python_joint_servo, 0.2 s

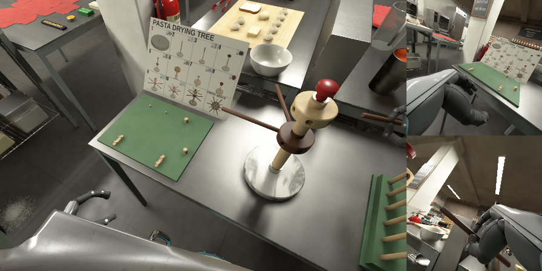R joints 4 46 -4 97 -35 15 101, 548 -337 256, 71 49 -51, 60 -4 80, 1, tips 18 34 106, 19 55 108, 7 45 63. L joints -43 69 -42 113 89 60 30, 202 324 61, 60 -62 -50, -71 -70 1, 54, tips 15 -12 124, 21 -81 125, 4 -81 125. Torso joints 388. Base. Camera 113 20 635, 56 16 -81, 27 -96 0
right.servo_j([0.072, 0.802, -0.063, 1.686, -0.619, 0.255, 1.762])
right.gripper.move(0.001)
right.move_thumb(0.018, 0.034, 0.106)
right.move_index(0.019, 0.055, 0.108)
right.move_middle(0.007, 0.045, 0.063)
left.servo_j([-0.746, 1.210, -0.731, 1.968, 1.559, 1.044, 0.527])
left.gripper.move(0.054)
left.move_thumb(0.015, -0.012, 0.124)
left.move_index(0.021, -0.081, 0.125)
left.move_middle(0.004, -0.081, 0.125)
torso.move(0.388)
base.move(0.000, 0.000, 0.000)

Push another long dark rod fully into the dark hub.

right.servo_j([0.303, 0.773, -0.233, 1.490, -0.729, 0.390, 1.744])
right.gripper.move(0.000)
right.move_thumb(0.018, 0.042, 0.102)
right.move_index(0.021, 0.048, 0.104)
right.move_middle(0.007, 0.046, 0.063)
left.servo_j([-0.747, 1.211, -0.731, 1.970, 1.559, 1.046, 0.528])
left.move_thumb(0.016, -0.012, 0.124)
